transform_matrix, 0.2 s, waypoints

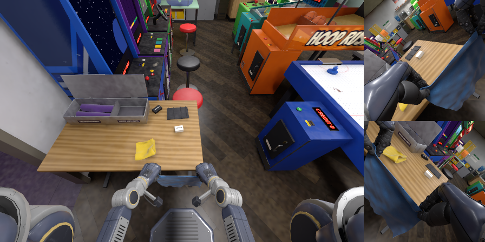R 321 -87 118, 17 7 -98, 91 37 18, 0, tips 15 37 125, 22 49 125, 5 47 126, -12 47 122, -28 49 110. L 321 118 118, 17 -8 -98, -91 36 -19, 0, tips 14 -42 124, 17 -53 126, 4 -47 125, -12 -47 122, -27 -60 109. Base. Head 0 52. Camera 106 0 834, 62 0 -79, 0 -100 0
right matrix: -0.375 0.912 0.167 0.321 0.927 0.369 0.071 -0.087 0.003 0.181 -0.983 0.118; gripper: 0.000; thumb: 0.015 0.037 0.125; index: 0.022 0.049 0.125; middle: 0.005 0.047 0.126; ring: -0.012 0.047 0.122; little: -0.028 0.049 0.110
left matrix: -0.372 -0.912 0.172 0.321 -0.928 0.363 -0.080 0.118 0.010 -0.189 -0.982 0.118; gripper: 0.000; thumb: 0.014 -0.042 0.124; index: 0.017 -0.053 0.126; middle: 0.004 -0.047 0.125; ring: -0.012 -0.047 0.122; little: -0.027 -0.060 0.109
base: 0.000 0.000 0.000
head: -0.001 0.908

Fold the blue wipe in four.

right matrix: -0.375 0.917 0.137 0.328 0.927 0.372 0.053 -0.088 -0.002 0.147 -0.989 0.100; thumb: 0.018 0.067 0.112; index: 0.020 0.033 0.118; middle: 0.005 0.040 0.122
left matrix: -0.371 -0.918 0.138 0.327 -0.929 0.367 -0.058 0.119 0.002 -0.149 -0.989 0.099; thumb: 0.018 -0.066 0.113; index: 0.019 -0.036 0.119; middle: 0.005 -0.040 0.122; ring: -0.013 -0.048 0.122; little: -0.027 -0.061 0.109
